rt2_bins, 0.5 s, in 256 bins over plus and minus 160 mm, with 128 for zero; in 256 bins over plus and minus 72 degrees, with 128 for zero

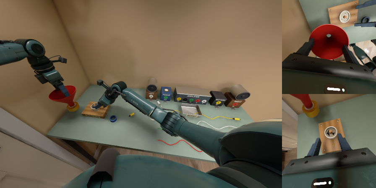R 565 116 96, 32 67 -67, 90 -43 0, 54. L 582 263 215, -1 -2 -100, -77 -64 2, 90. Base. Head -16 42. Camera 110 -23 532, 71 -21 -67, -28 -96 0

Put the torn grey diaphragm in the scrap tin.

0 142 148 125 128 128 128 130 128 128 128 128 128 128 35 128 128 128 128 128
